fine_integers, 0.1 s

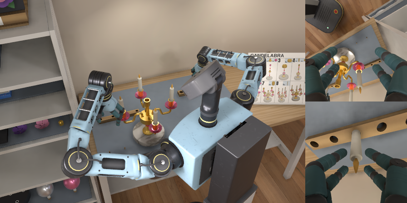R 531 -510 105, 25 -21 -94, 62 79 -1, 30, tips 19 -23 131, 19 23 131, -19 23 131, -19 -23 131. L 383 220 359, 6 -9 -99, 81 58 0, 65, tips 18 40 131, 19 -41 131, -19 -40 131, -19 40 131. Base. Camera -432 656 1285, 57 -47 -68, -65 -76 -3
53083,-50999,10547,9222,26689,-1629,3006,1863,-2304,13070,1857,2321,13104,-1857,2292,13100,-1857,-2285,13085,38293,21975,35946,13927,27116,-790,6483,1839,4047,13078,1857,-4056,13108,-1857,-4045,13117,-1857,4017,13112,0,0,0

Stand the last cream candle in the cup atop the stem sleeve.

53076,-51009,10545,9222,26689,-1628,926,1863,-1204,13070,1857,1121,13104,-1857,1092,13100,-1857,-1185,13085,38293,21953,35950,13921,27106,-804,6548,1883,4088,13073,1857,-4143,13106,-1857,-4015,13116,-1857,3994,13112,-5,20,-3
